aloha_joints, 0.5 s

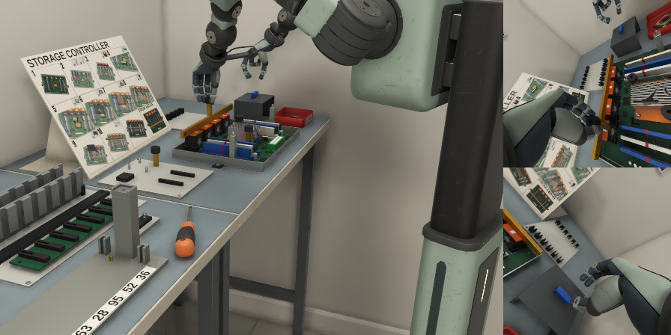R joints 118 14 1 68 -13 -16 -27, 673 -250 134, 1 0 -100, 94 35 1, 28, tips 12 19 104, 20 60 105, 5 59 105, -8 34 56. L joints 127 13 34 105 23 9 -23, 548 72 138, -1 -1 -100, -94 34 1, 14, tips 13 -25 104, 18 -53 105, 3 -50 105, -10 -46 102. Torso joints 794. Base. Camera -434 1052 481, 61 -71 -36, -75 -66 2
[2.214, 0.225, 0.602, 1.826, 0.405, 0.160, -0.393, 0.17, 0.013, -0.025, 0.104, 0.018, -0.053, 0.105, 0.003, -0.050, 0.105, -0.010, -0.046, 0.102, 2.054, 0.240, 0.015, 1.185, -0.233, -0.287, -0.465, 0.34, 0.012, 0.019, 0.104, 0.020, 0.060, 0.105, 0.005, 0.059, 0.105, -0.008, 0.034, 0.056, 0.794, 0.000, 0.000, 0.000]

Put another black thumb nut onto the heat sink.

[2.186, -0.074, 0.769, 1.756, 0.565, 0.170, -0.108, 0.00, 0.014, -0.040, 0.099, 0.017, -0.044, 0.102, 0.004, -0.044, 0.102, -0.010, -0.046, 0.102, 2.053, 0.240, 0.015, 1.184, -0.234, -0.288, -0.465, 0.35, 0.012, 0.019, 0.104, 0.020, 0.060, 0.105, 0.005, 0.059, 0.105, -0.008, 0.034, 0.056, 0.794, 0.000, 0.000, 0.000]
